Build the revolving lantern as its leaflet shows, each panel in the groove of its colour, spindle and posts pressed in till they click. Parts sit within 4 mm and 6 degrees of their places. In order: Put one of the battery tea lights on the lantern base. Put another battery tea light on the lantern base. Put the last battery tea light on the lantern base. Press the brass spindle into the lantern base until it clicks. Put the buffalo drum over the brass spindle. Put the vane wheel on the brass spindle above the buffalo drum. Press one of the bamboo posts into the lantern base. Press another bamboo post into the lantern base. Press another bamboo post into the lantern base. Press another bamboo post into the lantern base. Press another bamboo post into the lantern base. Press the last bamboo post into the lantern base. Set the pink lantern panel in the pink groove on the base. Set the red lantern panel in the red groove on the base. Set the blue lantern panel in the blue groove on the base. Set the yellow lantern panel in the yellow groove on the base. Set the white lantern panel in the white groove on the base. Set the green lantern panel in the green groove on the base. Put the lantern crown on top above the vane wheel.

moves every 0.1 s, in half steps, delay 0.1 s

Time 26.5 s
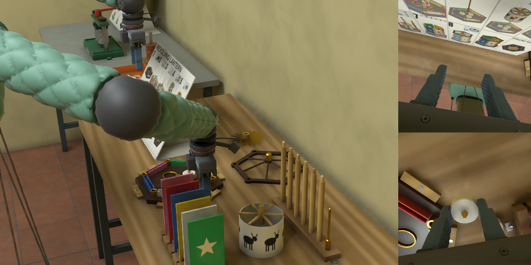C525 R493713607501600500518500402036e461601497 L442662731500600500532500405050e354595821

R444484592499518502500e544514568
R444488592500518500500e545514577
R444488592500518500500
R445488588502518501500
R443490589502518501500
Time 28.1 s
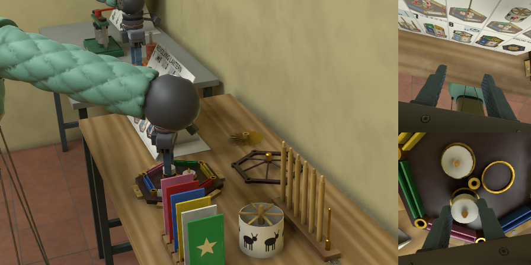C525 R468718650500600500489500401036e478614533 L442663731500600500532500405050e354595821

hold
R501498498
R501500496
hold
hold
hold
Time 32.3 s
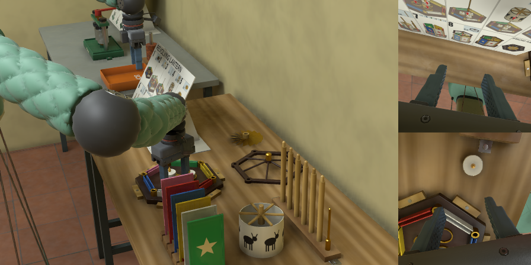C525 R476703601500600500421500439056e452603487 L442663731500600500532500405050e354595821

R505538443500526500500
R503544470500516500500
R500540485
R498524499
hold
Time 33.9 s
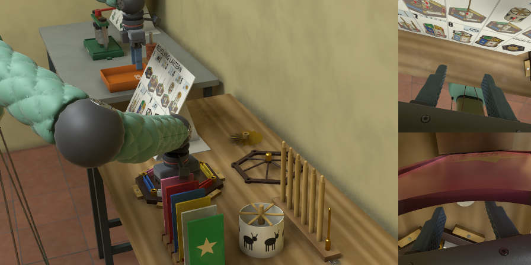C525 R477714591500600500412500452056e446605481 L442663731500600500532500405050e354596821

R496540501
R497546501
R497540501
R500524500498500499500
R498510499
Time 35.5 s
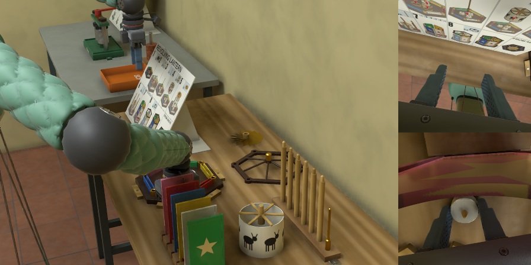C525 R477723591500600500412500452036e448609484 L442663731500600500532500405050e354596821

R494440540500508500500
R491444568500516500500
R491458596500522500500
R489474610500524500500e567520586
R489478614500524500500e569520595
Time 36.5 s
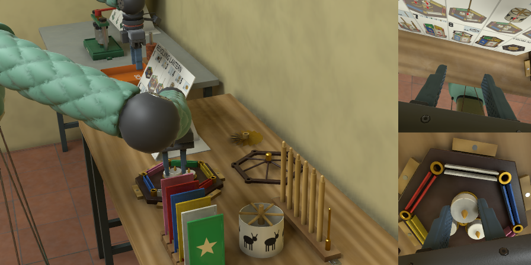C525 R473712633500600499401500483036e468616513 L442663731500600500532500405050e354595821

R499534510502502501500
R497520501e504510514
hold
R499500497
hold
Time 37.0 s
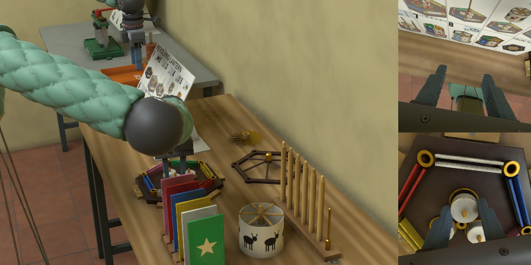C525 R473718636500600500401500485036e469620517 L442663731500600500532500405050e354595821

hold
hold
hold
R499498497
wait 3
R499500497
R498504499
R498506499
R498508499
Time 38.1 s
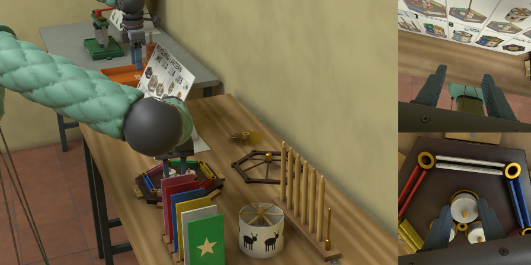C525 R473719636500600500401500485036e469620518 L442663731500600500532500405050e354595821

R499510497
R499510497
R498506499501502498500
hold
R498500499500500500500
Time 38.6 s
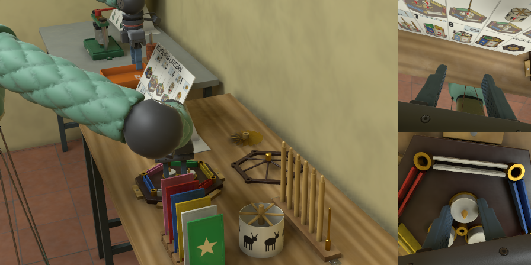C525 R473722636501600500401501485036e469622518 L442663731500600500532500405050e354595821

hold
hold
R498498499
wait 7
R498498499500500500514
hold
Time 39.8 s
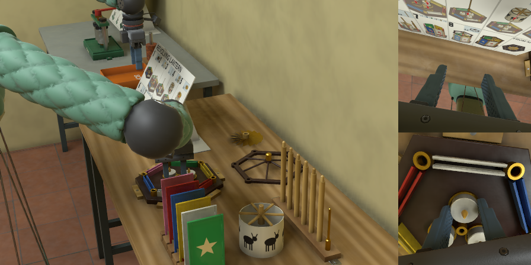C525 R473722636500600500401500485036e469622518 L442663731500600500532500405050e354595821

hold
hold
R499494497
R499482497
R501464496
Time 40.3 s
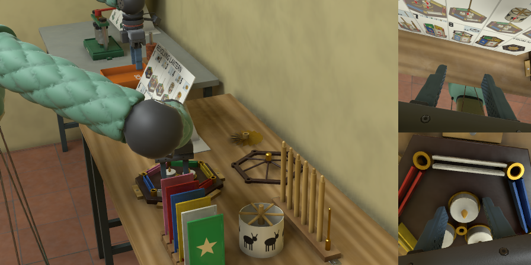C525 R473721636500600500401500485050e469622518 L442663731500600500532500405050e354595821

R504440493
R513422485
R533424468
R556432448
R568446435e482456450
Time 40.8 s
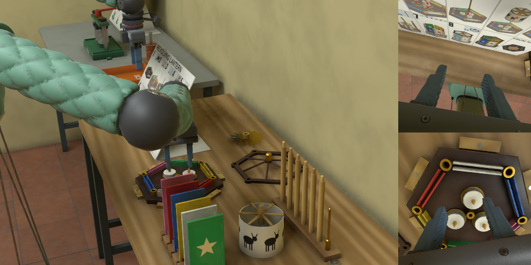C525 R478705631501600500401500485050e468614512 L442663731500600500532500405050e354595821

R575454429500500500472e480462456
R579458428e480466458
R576460430e480474464
R576460430e481474467
R575460429
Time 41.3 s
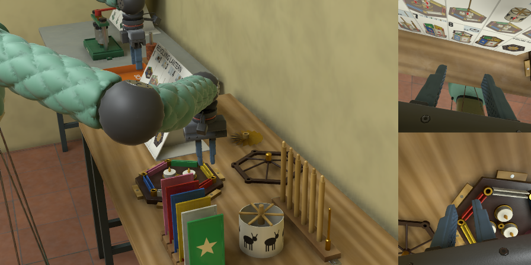C525 R500693612500600500401500485022e460602497 L442663731500600500532500405050e354595821

R576460430
R578458430
R576458430
R574458431
R576458430e497482495
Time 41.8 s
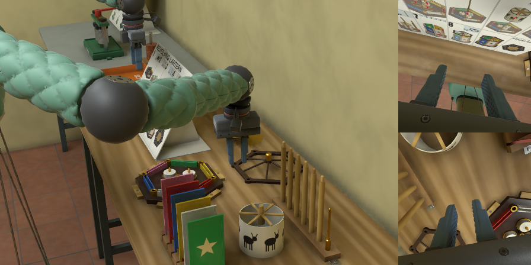C525 R521683593500600500401500485022e455598489 L442663731500600500532500405050e354596821

R576458430
R574460431
R573460433
R575460433
R578464430
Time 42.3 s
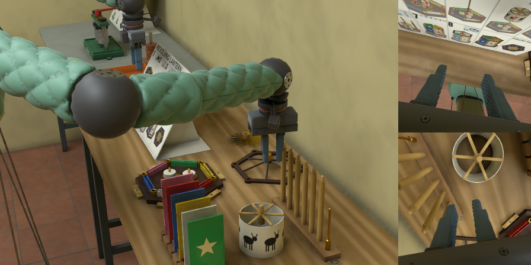C525 R539675577500600500401500485022e453594486 L442663731500600500532500405050e354595821

R579470428e516492517
R579482428e520498523
R579498428e528506532
R573522435e530516537
R556550448e532524539
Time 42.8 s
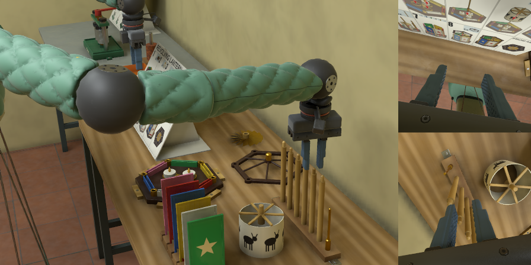C525 R560671558500600500401500485022e455593488 L442663731500600500532500405050e354595821

R539576462e531534541
R519590481
R504588495
R497576501
R497552503
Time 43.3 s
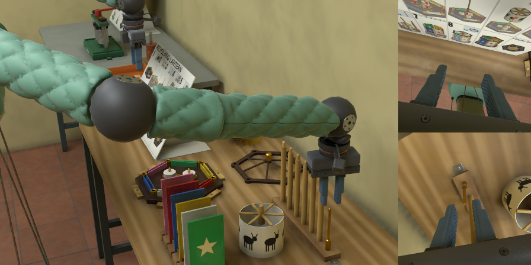C525 R568692551500600500401500485022e459599494 L442663731500600500532500405050e354595821

R496534501
R496520501
R497506501
hold
hold
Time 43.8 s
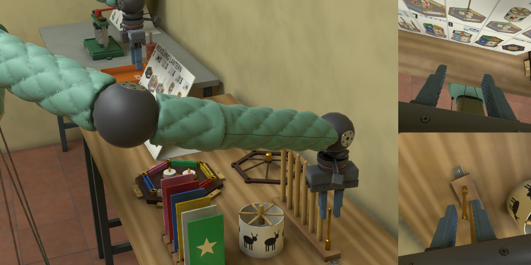C525 R568699551500600500401500485022e459603496 L442663731500600500532500405050e354595821

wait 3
R494494505
hold
R497494503
hold
hold
R499498502
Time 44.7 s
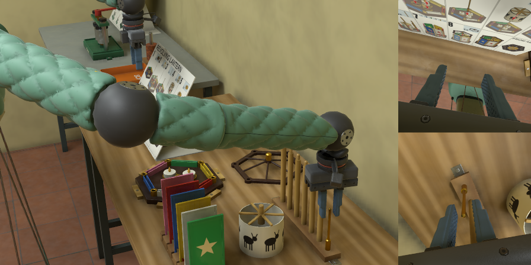C525 R567699552500600500401500485022e459603496 L442663731500600500532500405050e354595821

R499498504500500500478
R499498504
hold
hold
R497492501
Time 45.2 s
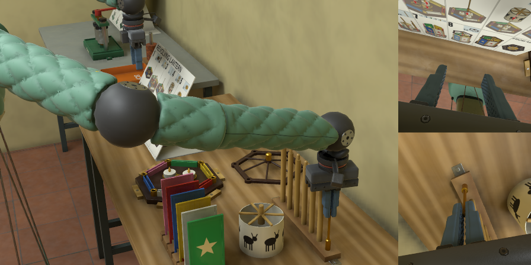C525 R568699552500600500401500485005e460603496 L442663731500600500532500405050e354595821

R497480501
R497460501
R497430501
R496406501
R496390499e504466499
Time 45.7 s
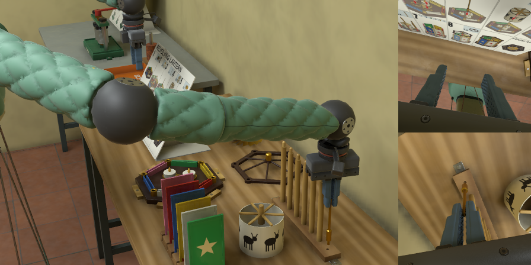C525 R568690552501600500401500485006e459601495 L442663731500600500532500405050e354595821

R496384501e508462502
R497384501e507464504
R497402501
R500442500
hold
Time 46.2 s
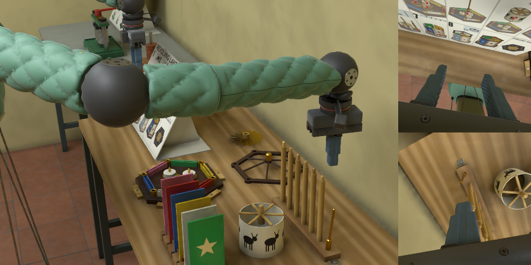C525 R568663552501600500401501485000e457591490 L442662731500600500532500405050e354596821

R497500501
R497498501500500500522
R496508501
R496524501
R496552501
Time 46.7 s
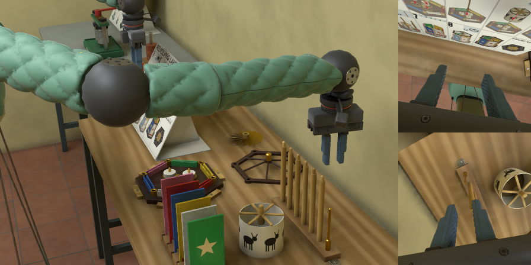C525 R568666552500600500401500485022e457591491 L442663731500600500532500405050e354596821

R497572501
R497586501
R497592501
R497586501
R497574501
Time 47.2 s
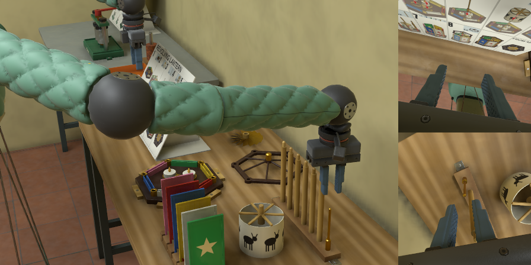C525 R568688552500600500401500485022e459600494 L442663731500600500532500405050e354596821

R497556501e521524532
R497538501
R497524501
R496516501
hold
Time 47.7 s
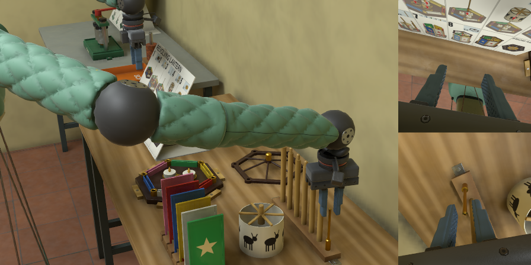C525 R568699552500600500401500485022e460603496 L442663731500600500532500405050e354595821

R497498501
hold
hold
R497496501500500500478
hold
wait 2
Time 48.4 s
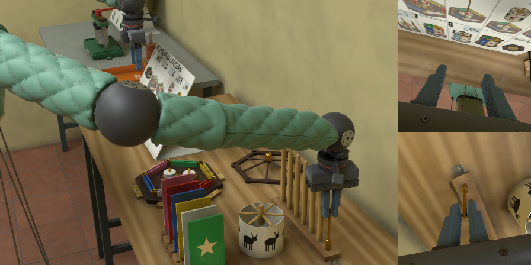C525 R568699552500600500401500485005e460603496 L442663731500600500532500405050e354595821

hold
hold
R497478501
R497458501
R497428501
R497408501
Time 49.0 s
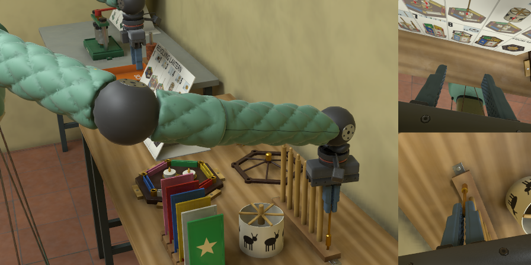C525 R568693552500600500401500485005e459601495 L442663731500600500532500405050e354595821

R497388501
R496384501
R497382501
R497384501e508464507
R497384503e510464509
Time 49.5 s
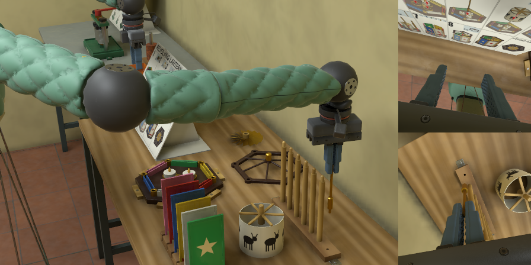C525 R568667552501600500401501485005e457593491 L442663731500600500532500405050e354595821

R494386506e510464509
R476406522
R458430539
R440462559
R425488571
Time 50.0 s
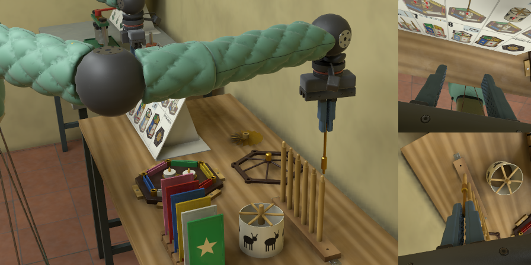C525 R562644558501600500401501485005e455585488 L442662731500600500532500405050e354596821

R419512579
R421522578
R419528579
R419530577e514506515
R419530577
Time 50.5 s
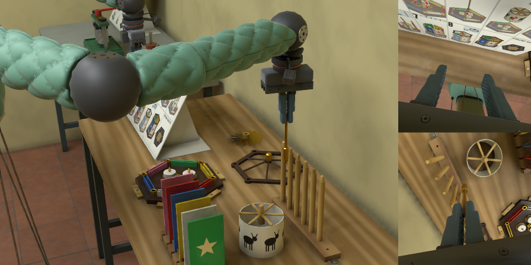C525 R540650579501600500401500485005e453586486 L442663731500600500532500405050e354596821

R421528580
R419530579
R419530577
R422528576
R419530577e530510537
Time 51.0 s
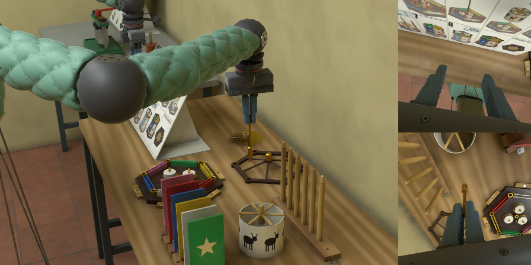C525 R520658599501600500401501485005e456589490 L442663731500600500532500405050e354596821

R419528577
R422526576
R421526578
R419530577
R422528574
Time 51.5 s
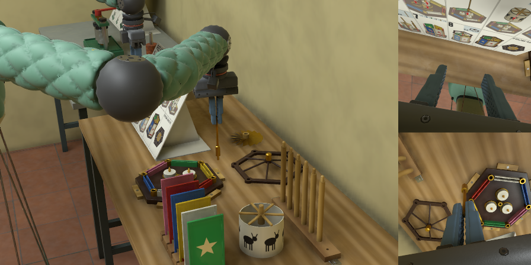C525 R502666617501600500401500485005e462592497 L442663731500600500532500405050e354596821

R420530576e538522560
R422530574e539520569
R422534574
R429546568
R437554560
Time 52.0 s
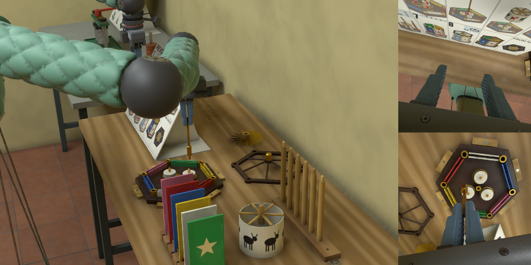C525 R483675637501600500401500485005e471597511 L442663731500600500532500405050e354596821

R454562540
R474558521
R490542505
R496526499e504510514
R499512497e503504509
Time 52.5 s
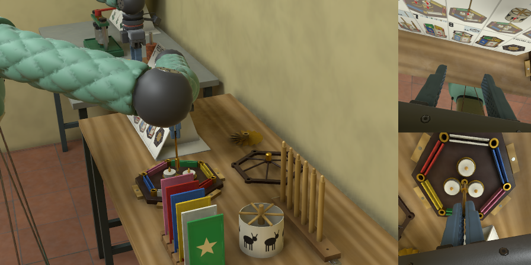C525 R475690645500600500401500485005e474606521 L442663731500600500532500405050e354596821

hold
hold
hold
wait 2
R499498496
hold
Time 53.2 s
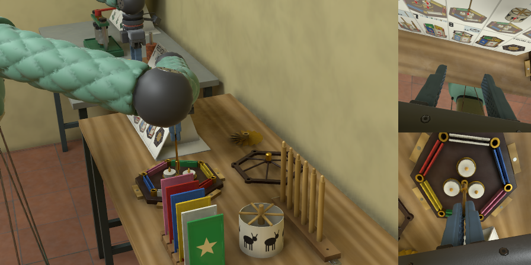C525 R475690645500600500401500485005e474606522 L442663731500600500532500405050e354596821

hold
hold
R499500497
R496504499
R496506499
R498508499
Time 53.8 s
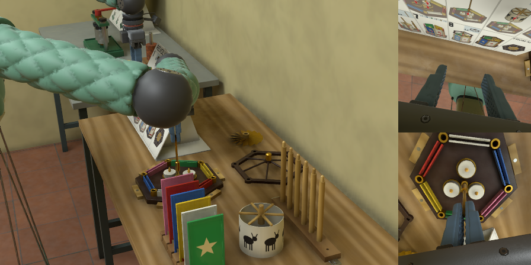C525 R475691644500600500401500485005e474607521 L442663731500600500532500405050e354596821

R499508497
R499510497
R499510497
R498510499
R498508499
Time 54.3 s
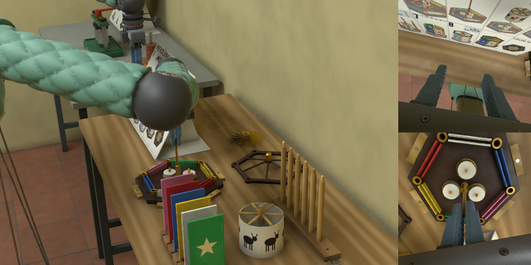C525 R475695644500600500401500485005e474609522 L442663731500600500532500405050e354596821

R499508497
R499510497
R499514497
R499518497
R497518497
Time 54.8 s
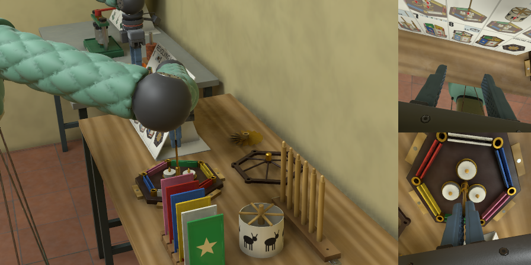C525 R475696644500600500401500485005e474609522 L442663731500600500532500405050e354596821

R497518497
hold
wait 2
R497506497
R497500497500500500517
hold
